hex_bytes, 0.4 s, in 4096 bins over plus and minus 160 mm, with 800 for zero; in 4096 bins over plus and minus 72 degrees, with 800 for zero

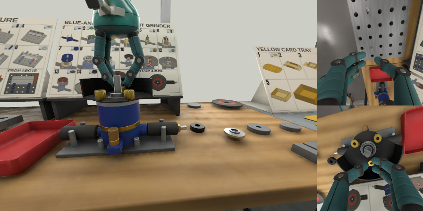R -82 14 259, 0 100 0, -100 0 7, 6, tips 0 -12 145, 12 11 147, -12 11 147. L -479 -46 132, 0 100 0, 7 0 100, 19, tips 0 19 145, 12 -18 146, -12 -18 147. Base. Head -6 16. Camera 149, 0 27 96, 100 0 0

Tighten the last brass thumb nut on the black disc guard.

7E27FD7FA8027FD3C4F3F800800800800800800800800800800800800800800800D8B800800800800800800800800800800800800800800
